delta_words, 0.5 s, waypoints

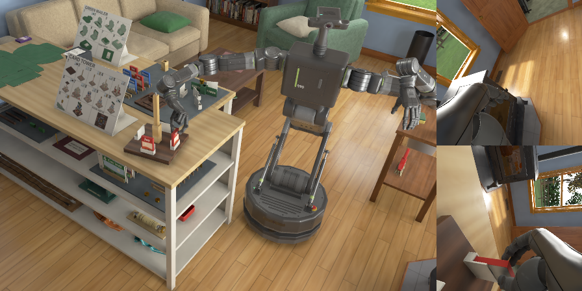R -120 1074 1514, -21 77 -61, 94 -1 -33, 20, tips 15 29 125, 24 65 125, 7 65 126, -10 42 58, -22 41 53. L 836 889 1428, 0 100 0, -11 0 99, 96, tips 15 12 123, 21 -106 124, 4 -106 125, -13 -107 122, -28 -104 102. Base. Camera 1183, 4 60 80, 100 -7 0

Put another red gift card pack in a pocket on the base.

R up 24 open 1t500499499i500500500m500500499r500499507l501498505 B500500500
